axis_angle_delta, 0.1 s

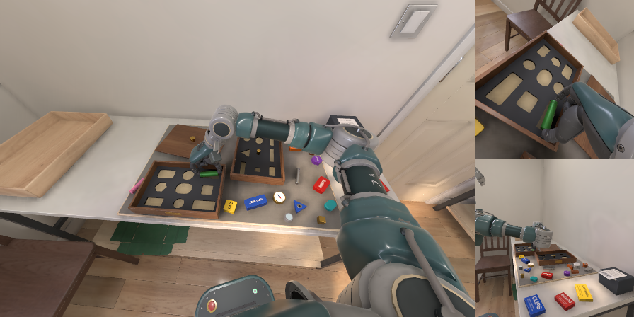R 487 -3 49, -4 -16 -99, 29 94 -16, 43, tips 14 7 125, 15 84 126, 6 45 63, -10 43 56, -22 42 51. Base. Head -14 49. Camera 129 -22 515, 63 -16 -76, -25 -97 0

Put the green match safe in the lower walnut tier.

position: 0.0 0.1 -0.4; gripper: 2.8; thumb: 0.0 0.6 0.0; index: 0.1 -0.5 0.0; middle: 0.0 0.0 0.0; ring: 0.0 -0.1 0.0; little: 0.0 0.0 0.0
base: 0.0 0.0 0.0
head: 0.1 0.0
